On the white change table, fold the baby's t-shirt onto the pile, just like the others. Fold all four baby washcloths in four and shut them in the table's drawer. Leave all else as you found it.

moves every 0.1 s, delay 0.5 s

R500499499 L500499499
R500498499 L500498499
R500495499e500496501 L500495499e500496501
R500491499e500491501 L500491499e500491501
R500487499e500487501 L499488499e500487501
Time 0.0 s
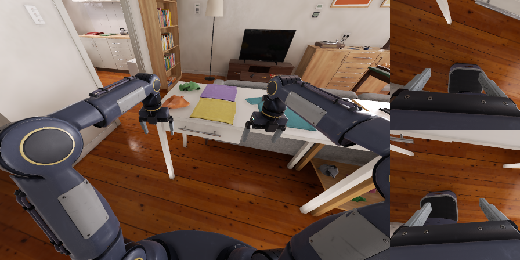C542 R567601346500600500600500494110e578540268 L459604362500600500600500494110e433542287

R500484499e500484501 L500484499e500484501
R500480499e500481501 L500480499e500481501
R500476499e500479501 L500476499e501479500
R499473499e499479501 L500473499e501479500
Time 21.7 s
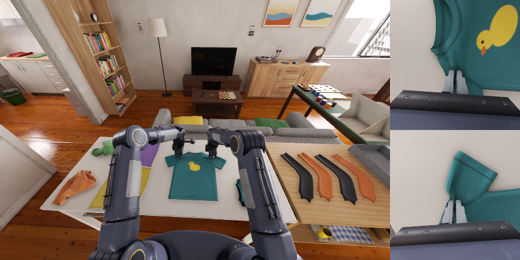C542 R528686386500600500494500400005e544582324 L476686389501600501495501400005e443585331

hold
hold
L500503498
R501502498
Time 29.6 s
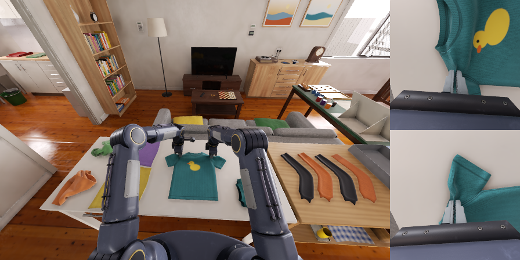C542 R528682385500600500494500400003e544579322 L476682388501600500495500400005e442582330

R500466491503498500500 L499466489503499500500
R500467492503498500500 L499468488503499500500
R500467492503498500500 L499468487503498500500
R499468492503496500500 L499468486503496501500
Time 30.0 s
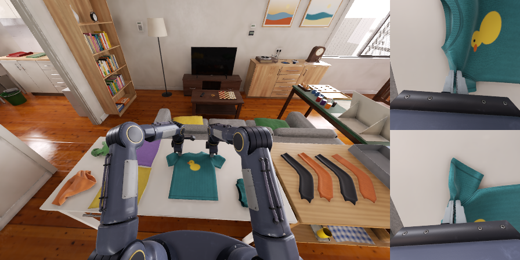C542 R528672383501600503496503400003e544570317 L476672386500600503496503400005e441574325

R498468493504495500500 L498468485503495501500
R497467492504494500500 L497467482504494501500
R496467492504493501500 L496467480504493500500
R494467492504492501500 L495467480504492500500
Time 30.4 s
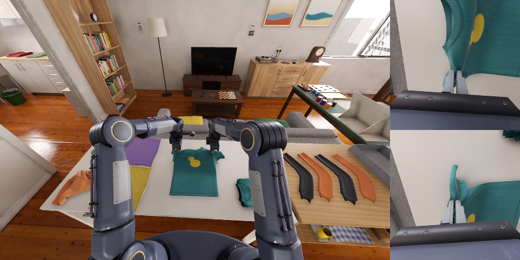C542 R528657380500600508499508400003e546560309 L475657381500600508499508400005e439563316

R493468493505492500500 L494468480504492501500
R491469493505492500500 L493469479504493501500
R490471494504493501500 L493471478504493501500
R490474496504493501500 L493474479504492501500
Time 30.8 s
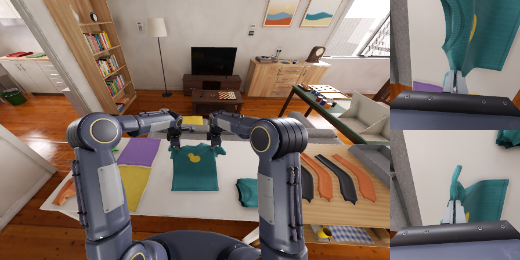C542 R526645377499599513507513401003e549552300 L474645375498599513506514401005e436552305

R490477497504492501500 L493477481504492501500
R490480498504492501500 L493480483503492501500
R489482500504491501500 L494483484503491501500
R488484501504490502500 L494485484503490502500
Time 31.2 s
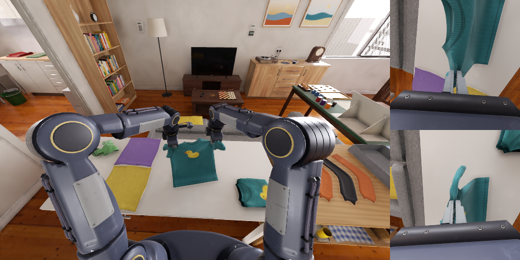C542 R523631375496598520518520404003e551547293 L471631366496598520518520404005e433544291

R487486501503489502500 L494486484502490502500
R485487502503489502500 L493486484502489502500
R484487503503489502500 L492487485503489502500
R483488503503489502500 L493487485503489502500
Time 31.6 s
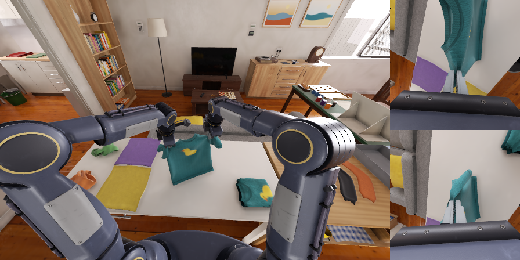C542 R518621374492597525529526408003e552544289 L468622359492597524529526408005e431540281

R483488503503489502500 L493488485502489502500
R482489504503489502500 L493489486502489502500
R481489504503489502500 L493490486502489502500
R480491504503490502500 L493491487502490502500
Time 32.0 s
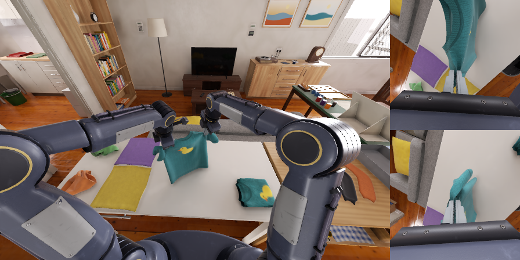C542 R511615376484595527544531416003e553545290 L465615351484595527544531416005e429539274

R480492504503489502500 L493492488502490502500
R480493504503489502500 L493494489502489502500
R480495504503489502500 L494495490503489502500
R480497503503489502500 L494496491503489502500
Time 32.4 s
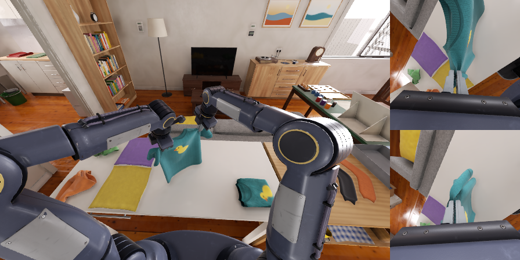C542 R504611378478593528555536425003e552546292 L462611346478594527555535424005e428538269

R480497503502489502500 L494498493502489502500
R479498503502489502500 L494499494501489502500
R479499503501489501500 L495499494501489502500
R480499502501489501500 L495499494500489502500
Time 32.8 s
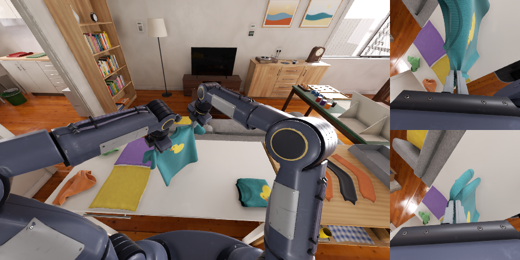C542 R495608380471592527566540436003e550548296 L459608342471592526566539436005e427538266

R478499502501489502500 L495499494500489502500
R478500502501489502500 L496499494501489502500
R478500502501489502500 L496500494501489502500
R477500502501489502500 L495500494500489502500
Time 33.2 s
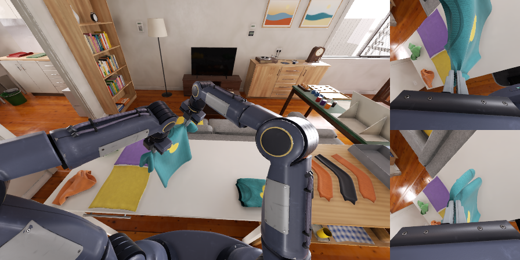C542 R486607382464590525574543449003e547552301 L456607339464590524574543449005e427538266

R477500502501489502500 L495500495500489502500
R476500503501489502500 L496500495501489502500
R475500503501489502500 L496500496501489501500
R474500502501488502500 L496501496501489501500
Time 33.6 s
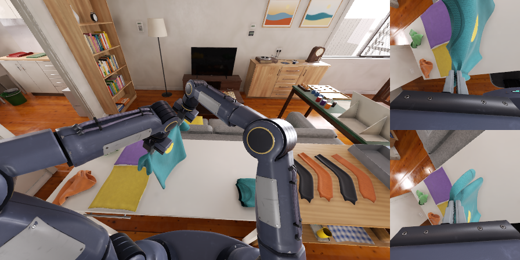C542 R476607383459589519581545463003e542558307 L454607337458589518581545462005e428538268

R476501502501489502500 L496501496501489502500
R480501502501491502500 L497501497500491502500
R485501501501493501500 L499501498500493501500
R493501499
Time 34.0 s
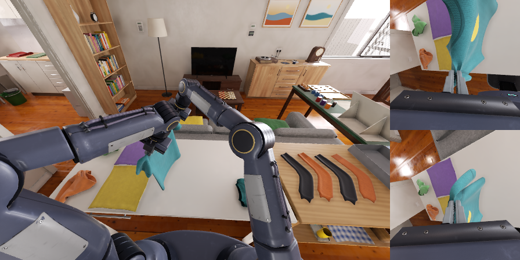C542 R464607385453588511585548479003e533567313 L451607335453588511585548479005e430538270

Re490513503
L501499498500500500495
hold
hold
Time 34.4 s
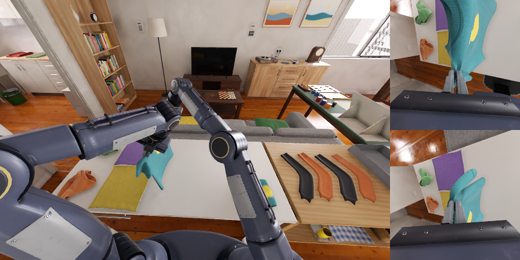C542 R456608386450587506586550491003e520582318 L450608334451587505586550490005e431538272

hold
hold
hold
hold
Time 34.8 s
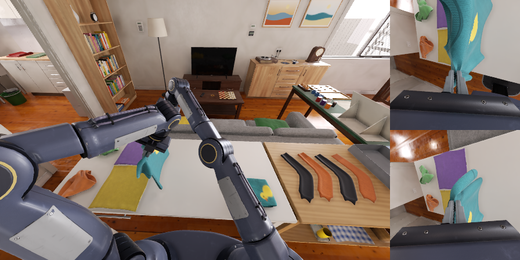C542 R454608386450587505586550492003e518584318 L449608334450587504586550491005e431538272

hold
hold
R502499498 L502499498
hold
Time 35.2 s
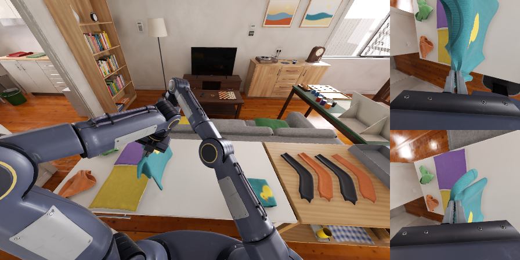C542 R454608386450587505586550492003e518584318 L449608334451587504586550491003e431538272

hold
hold
hold
hold
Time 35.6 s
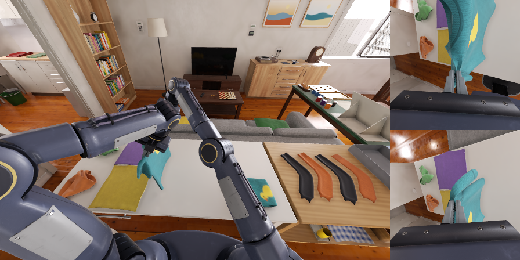C542 R454608386450587505586550492003e518584318 L449608334451587504586550491003e431538272

hold
hold
hold
hold
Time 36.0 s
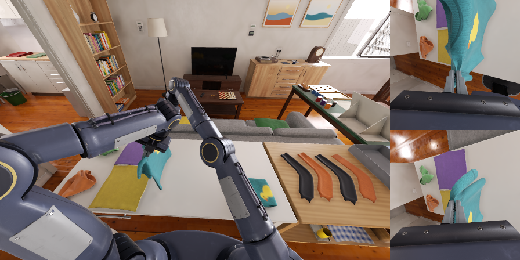C542 R454608386450587505586550492003e518584318 L450608334451587504586550491003e431538272

hold
hold
hold
hold
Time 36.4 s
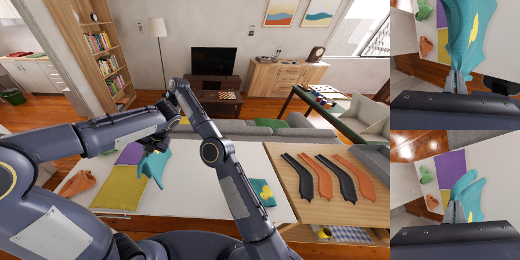C542 R454608386450587505586550492003e518584318 L450608334451587504586550491003e431538272

hold
hold
hold
hold
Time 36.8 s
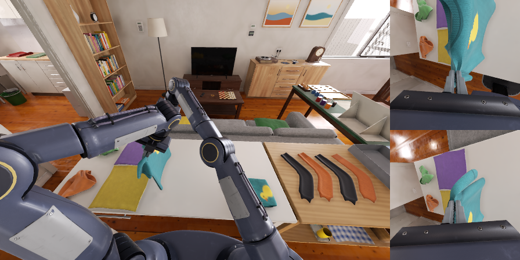C542 R454608386450587505586550492003e518584318 L450608334451587504586550491003e431538272

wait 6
R505504499500499500500 L505504498501499500500
R508509498500498500500 L510509498501498500500
R512514498500497501500 L516514498500498501500
R516517498500497501500 L519517498500497501500
R517519498 L520519498
R517518497500499500500e520488499 L519519497
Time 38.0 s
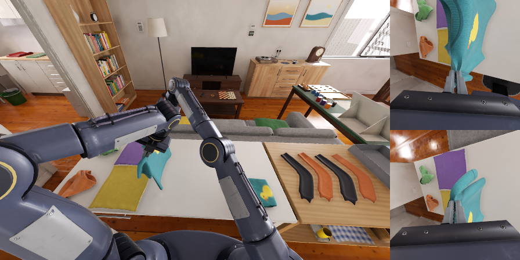C542 R456610387451587505586550492003e520583318 L451610334451587504586550492003e432538273

R518518497 L518519497
R519519497 L519519498
R519519497 L519519498
R520519498 L519519498
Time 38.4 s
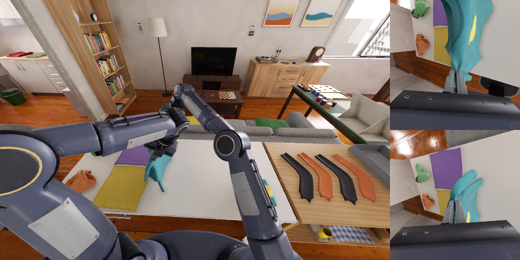C542 R461618386450586503586551495003e532576318 L458618333449586503586551495003e436539278

R520518498 L519519498
R519518498 L519519498
R518518498500500501500 L518519498
R519519498 L518518498
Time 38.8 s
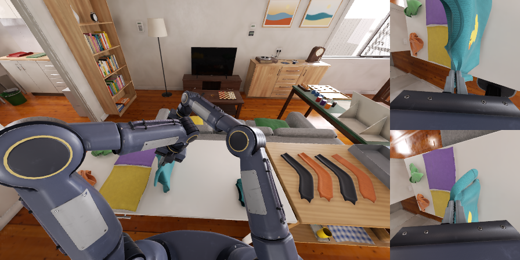C542 R468625385450586503586550495003e540572318 L465625333449586503586551495003e442540285

R518518498 L518518498501500501500
R518518498500500501500 L518519497
R518518498 L518519497500500501500
R519518498500500501500 L518518498
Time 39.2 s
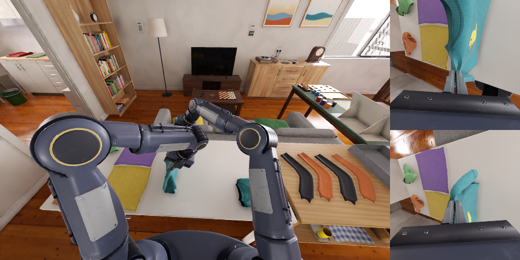C542 R478635385449586503586551495003e548571318 L474635333449586503586551495003e449542291

R518518498 L518518498500499501500
R518518498501500501500 L518518498
R518518497 L518518498501500501500
R518518497500500501500 L518518498
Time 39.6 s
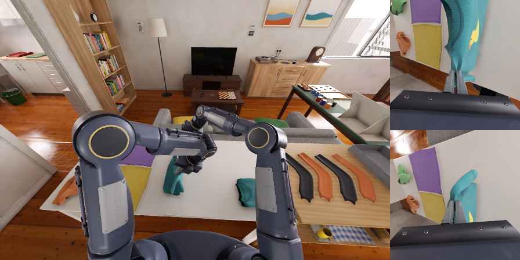C542 R485643384448585502585552495003e555572318 L481643332448585503585552495003e458546297

R518518498 L518518498500500501500e519515513
R518518498500499501500 L518518498
R518518498500499502500 L518518498500500501500
R519518498500500502500 L519518498501500502500
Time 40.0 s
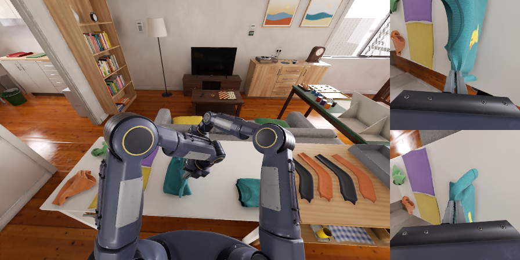C542 R494652384447585503584553495003e561573319 L491652331446584503584554495003e468551302

R519517498501500502500 L518518498501500502500
R518517498501500503500 L518518498500500502500
R518517498500500503500 L518517498500500502500
R519518498500500502500 L518517498500500502500
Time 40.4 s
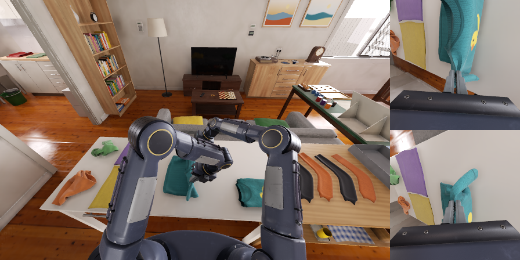C542 R502661383445583502583555495003e568577320 L499661331445583503583556495003e477558307

R518517498500500502500 L519517498501500502500
R518516498501500502500 L519517498501500502500
R519516498501500503500 L518517498500500502500
R519516498500500503500 L518517498500500502500
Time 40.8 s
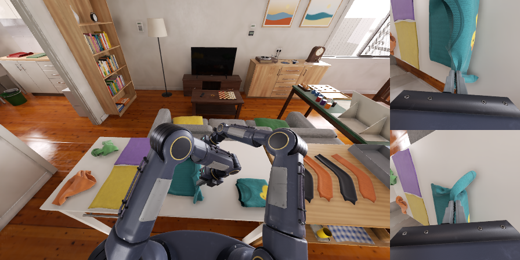C542 R510669383441581503581559495003e575581320 L507669330442581503581559495003e487565309

R519516499500500502500 L518516498500500502500
R519516498500500502500 L518515498501500503500
R515513498500500502500 L516513498
R511508499 L511509498500500501500
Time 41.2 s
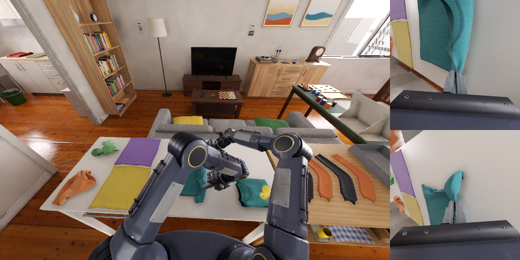C542 R519676382438579503579562496003e582587320 L516676330439579503579561496003e497575309

R505504499 L505505499
R501501499501500500500 L501501499
hold
L499499499
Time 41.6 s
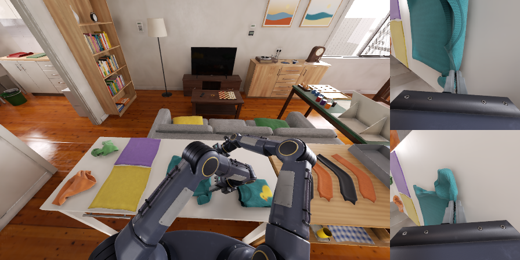C542 R526682382436577503577564495003e587593320 L522682329436577504577564496003e505584308

hold
hold
R498499500 L498499500
R497499500 L497499500
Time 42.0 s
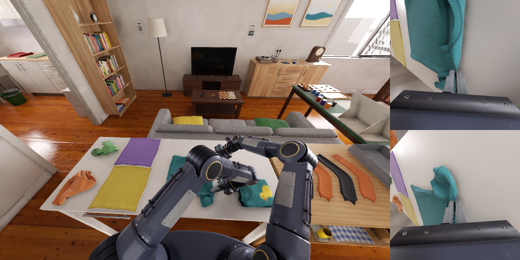C542 R527684382436577504577564496003e589594319 L524684329436577504577564496003e506586308

hold
hold
hold
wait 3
R500498499500500500510 L500499499500500500510
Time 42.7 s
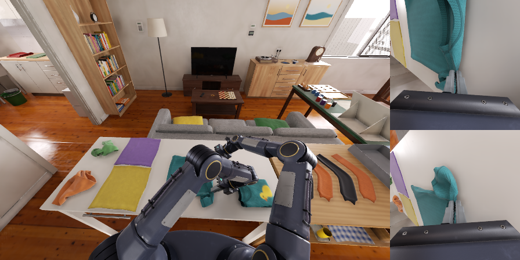C542 R527684382436577504577564496003e588594320 L524684330436577504577564496003e506586308

R502497499500500500526 L502498499500500500525
R507493499500500499500 L507494498500500499500
R512487499500500498533 L513488498500500497533
R519477498500500495500 L518477498500500494500
R524468497500500491510 L520466498499501492534e490482498
R521466495499501489500 L509461499498504490500e477471501
R516467495498502487500 L494458502496507488516
R512469493497503487500 L481457503495508487500
